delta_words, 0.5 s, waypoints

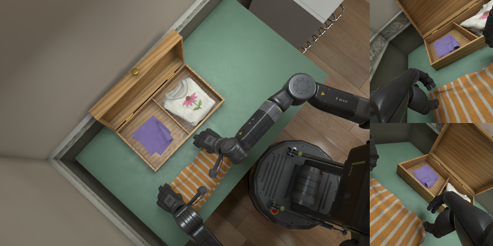R 81 1255 99, 4 100 -9, -82 8 56, 28, tips 15 25 124, 24 69 126, 7 69 126, -10 41 66, -22 39 60. L -42 1256 -81, 10 100 0, 81 -8 -58, 29, tips 15 -25 125, 24 -69 125, 6 -69 125, -10 -40 66, -22 -39 59. Base. Camera 2115, 0 99 15, 100 0 0

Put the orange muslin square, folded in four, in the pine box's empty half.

R right 1 up 1t500500500i501500500m500500500r500500500l501500500 L up 1 near 1 close 1t501501500i500500500m500500500r500501499l501500500 B500500500
